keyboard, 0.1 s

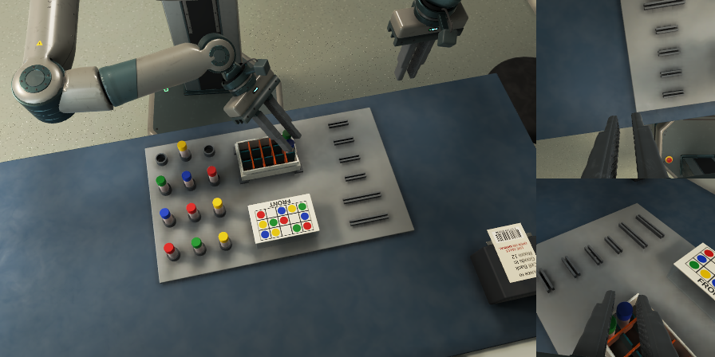R 47 906 518, 60 70 -38, -55 1 -83, 28. L 289 778 611, 0 100 0, -98 0 -20, 17. Base. Camera 1791, 0 91 42, 100 0 0

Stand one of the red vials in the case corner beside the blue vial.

R> a1 r9 s1 z6
